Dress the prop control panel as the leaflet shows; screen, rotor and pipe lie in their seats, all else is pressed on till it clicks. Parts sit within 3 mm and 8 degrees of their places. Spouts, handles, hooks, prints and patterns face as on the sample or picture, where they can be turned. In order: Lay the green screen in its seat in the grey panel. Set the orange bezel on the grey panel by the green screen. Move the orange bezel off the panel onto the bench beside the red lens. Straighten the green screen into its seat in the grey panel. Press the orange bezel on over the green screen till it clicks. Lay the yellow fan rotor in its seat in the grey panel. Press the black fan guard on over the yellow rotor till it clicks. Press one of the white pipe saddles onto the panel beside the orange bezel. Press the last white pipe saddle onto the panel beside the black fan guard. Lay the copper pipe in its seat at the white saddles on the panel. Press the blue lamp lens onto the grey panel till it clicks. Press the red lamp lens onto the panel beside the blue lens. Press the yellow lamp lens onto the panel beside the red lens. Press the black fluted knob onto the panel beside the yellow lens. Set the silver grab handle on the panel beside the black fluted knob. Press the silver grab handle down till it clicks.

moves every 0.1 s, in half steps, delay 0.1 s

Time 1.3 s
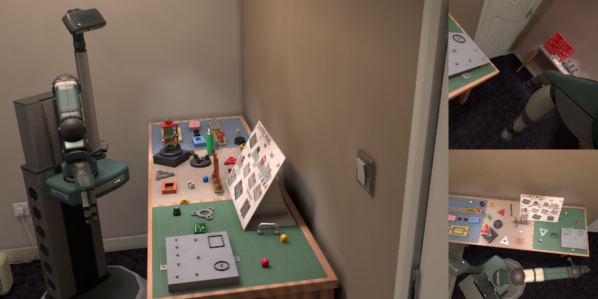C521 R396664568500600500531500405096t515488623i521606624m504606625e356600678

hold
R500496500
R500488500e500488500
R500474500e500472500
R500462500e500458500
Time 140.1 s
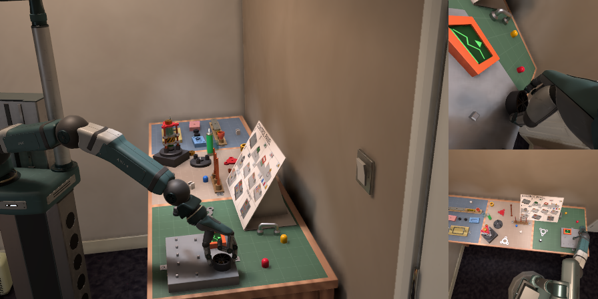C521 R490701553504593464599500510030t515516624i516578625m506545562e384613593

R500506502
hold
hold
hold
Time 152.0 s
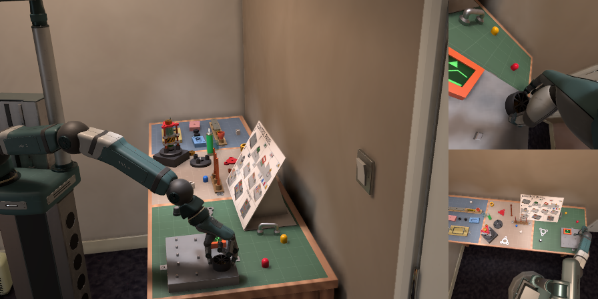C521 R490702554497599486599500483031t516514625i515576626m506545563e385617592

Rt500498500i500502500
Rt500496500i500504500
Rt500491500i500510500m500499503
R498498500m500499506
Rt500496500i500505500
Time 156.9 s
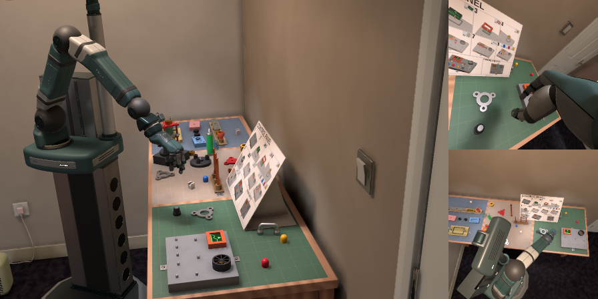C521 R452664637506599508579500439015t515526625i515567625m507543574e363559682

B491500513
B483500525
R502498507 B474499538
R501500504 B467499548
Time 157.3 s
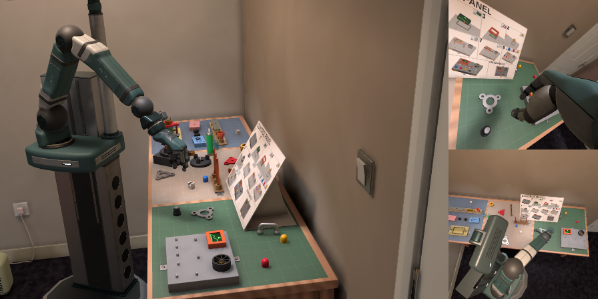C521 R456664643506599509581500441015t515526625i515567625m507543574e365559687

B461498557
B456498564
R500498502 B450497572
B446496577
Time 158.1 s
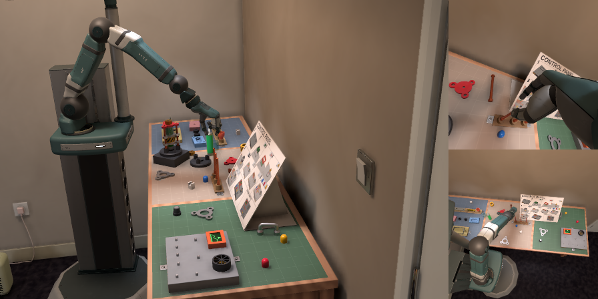C521 R481664732502599510597500475015t515526625i515567625m507543574e380559738

B443496580
B446496575
B450496572
B455497565
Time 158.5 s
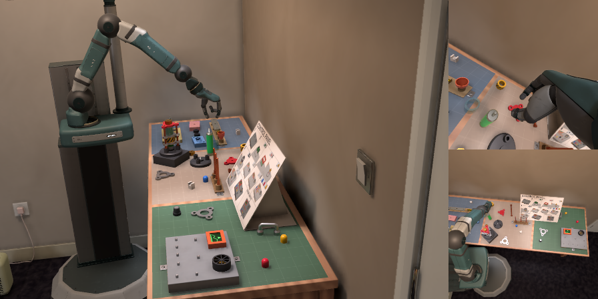C521 R479664789500599510600500499015t515526625i515567625m507543574e379559771

B460497555
B466498546
B474498537
R500500498 B481499525
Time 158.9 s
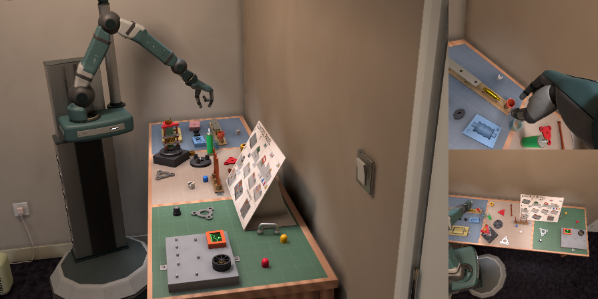C521 R469664829498599510599500516015t515526625i515567625m507543574e374559794

R501500496 B489499515
hold
hold
hold
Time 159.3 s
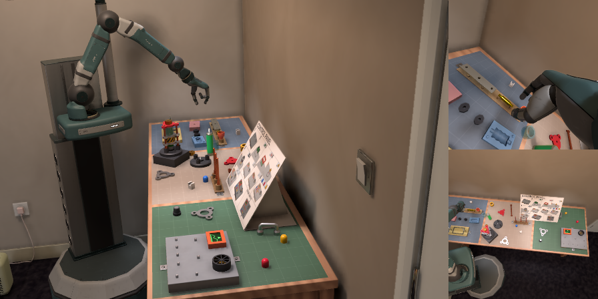C521 R464664840498599510598500520015t515526625i515567625m507543574e372559801

hold
hold
hold
hold
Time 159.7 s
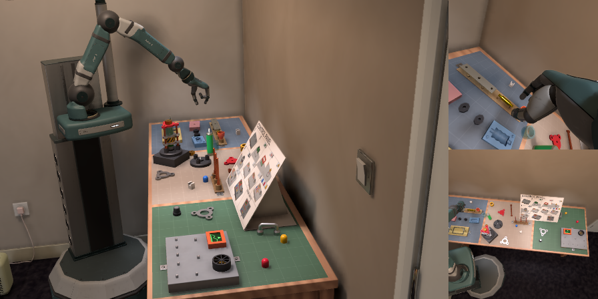C521 R464664840498599510598500521015t515526625i515567625m507543574e372559801

R521512505 B500500500
R546526513502502500500
R573542520502504500500
R589552524502504500500
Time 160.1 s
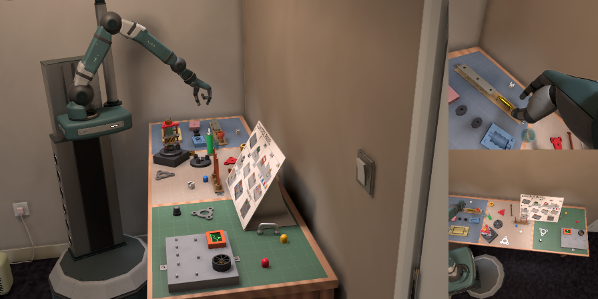C521 R469666841498599510598500520015t515526625i515567625m507543574e376561803

R595556524502504499500
R597556524502504499500
R598554522502504499500
R598556522502504499500
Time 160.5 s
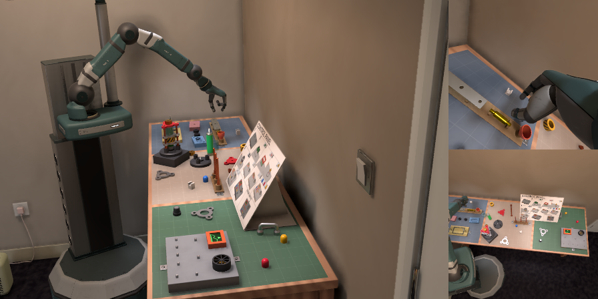C521 R487677847497599512598501517015t515526625i515567625m507543574e392575808

R596558522502506499500
R588560520
R559560512502504499500
R529554507
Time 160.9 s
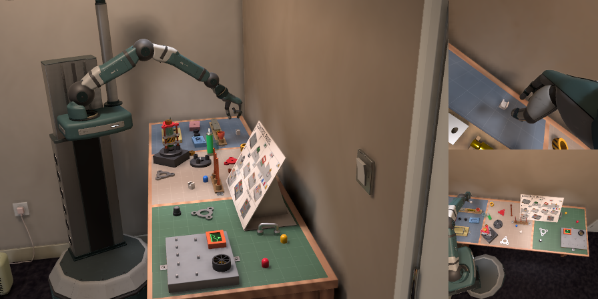C521 R507689851497599513599501514015t515526625i515567625m507543574e406595812

R508532502
R502512500
hold
hold
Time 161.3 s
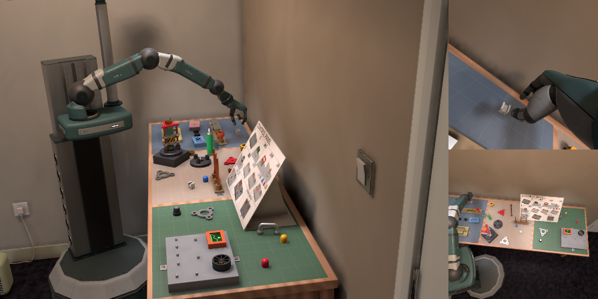C521 R510696852498599514599501513015t515526625i515567625m507543574e410603813

hold
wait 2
R498518510496492499500
R495536519492486498500
R493548521492486498500
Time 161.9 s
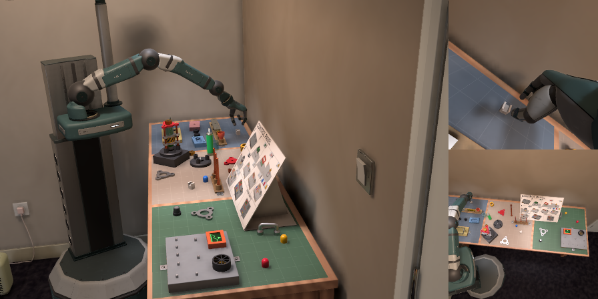C521 R510699853498599512599500517015t515526625i515567625m507543574e410604813

R494548515494490499500
R498542510
R499534504
R500520502
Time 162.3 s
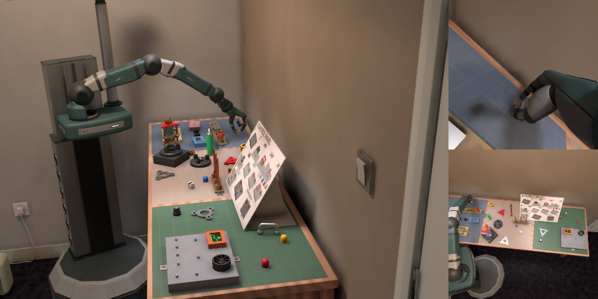C521 R509708856498600508597500523015t515526625i515567625m507543574e411611816

hold
hold
hold
Rt500507500i500496501
hold
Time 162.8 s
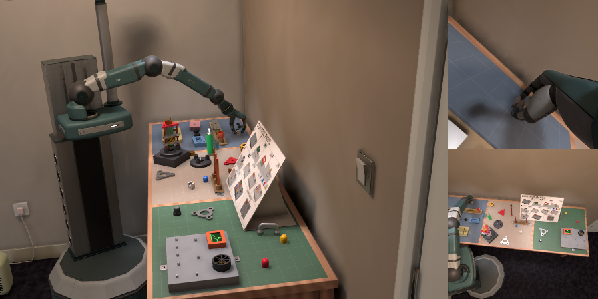C521 R509710856498600509597500523013t515527625i515567625m507543574e412612816

Ri500495500
Rt500506500i501493500
Rt500505500i501493500
Rt500503499i500496499
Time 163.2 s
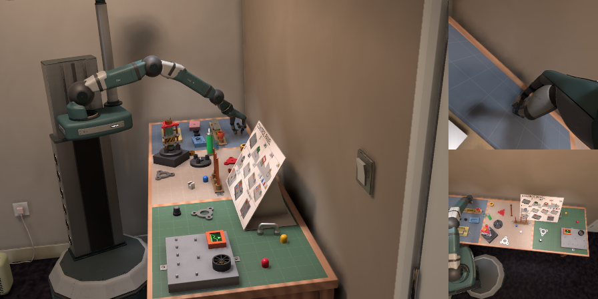C521 R509710856498600509597500523005t515533625i515563626m507543574e412612816

Rt500507497i501493497m500500498
Rt501511496i502490496m500500497
Rm500500497
Rt501512497i502489497m500500497
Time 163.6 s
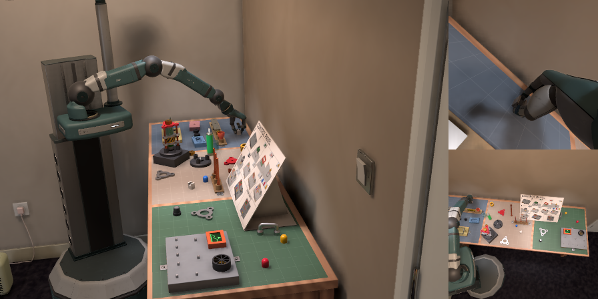C521 R509710856498600509597500523004t515533624i516561626m507544572e412612816

Rt501511497m500500497
Rm500500497
Rm500500497
R500498498502504500500t501508497i501491497m500500497
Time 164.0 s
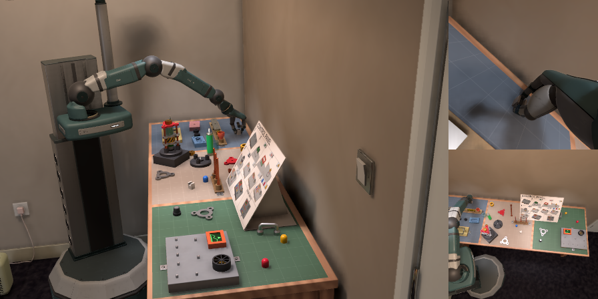C521 R509710856498600509597500523004t515534624i516562626m507544568e412612816

R500500498508510502500t501506498i500493498m500500497
R499500496512518501500t501505498i500494498m500501498
R499500496516522502500t501505499i500495499
R499500496518524502500t500504499i500496499m500500501
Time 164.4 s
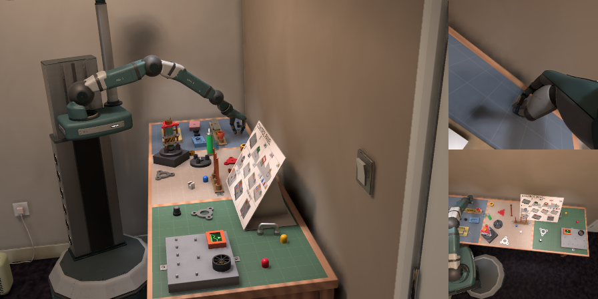C521 R509710856498599515599500514005t516533624i516561626m507544565e412612816

R499500498518524500500i500497499m500500503
R499500496518524500500m500499503
R499500496519524498500t500503499m500500503
R497502495521522499500
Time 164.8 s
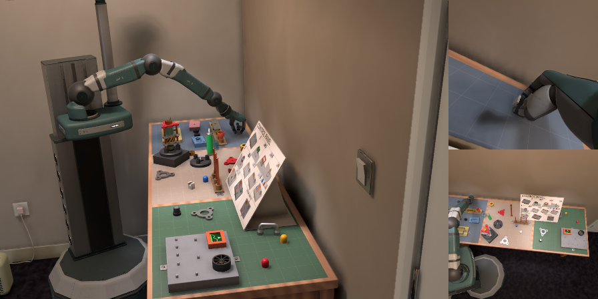C521 R509709856501596528600500497005t516533624i515562626m507544568e412610815

R497502497521522497500m500500502
R497502497521522497500
R497502495521522497500
R497502495522520495500
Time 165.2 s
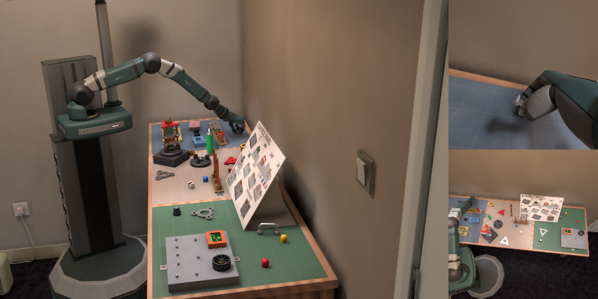C521 R509710856508591542598500481005t515532624i515562626m507544570e411608814

R497502497522520493500m499500501
R497504497522518493500
R497504497523518491500
R497504497523516491500
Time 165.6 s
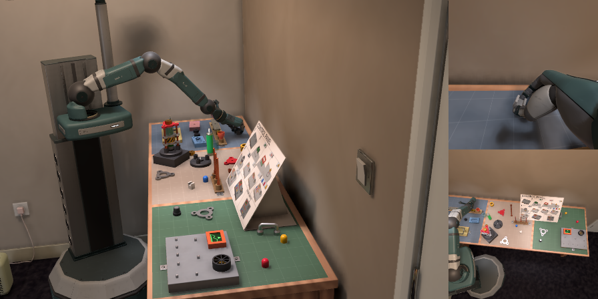C521 R509710855518582554595500468005t515532624i515562626m506543570e411607814

R497504497520514493500
R499502498514508495500
R498502500
hold
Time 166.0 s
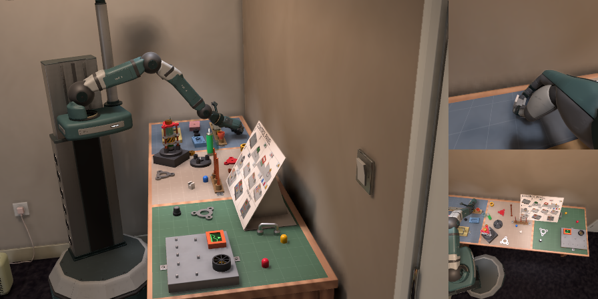C521 R509710855527574562592500460005t515532624i515562626m506543570e411608813

R500502500500500500500
hold
R500486500t501510498i501490497
R500462500t502521493i503479492m500500499
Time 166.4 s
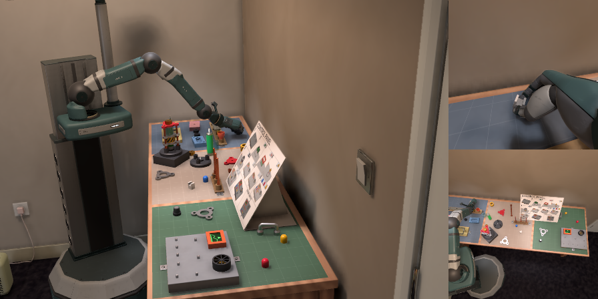C521 R509710855527574562592500460005t515533624i515562626m506543571e411608813

R495430497t504531487i506469486m500500497
R483406487t504532485i506468484
R465402475498500501500m500500497
R444414461495500503500m500500497
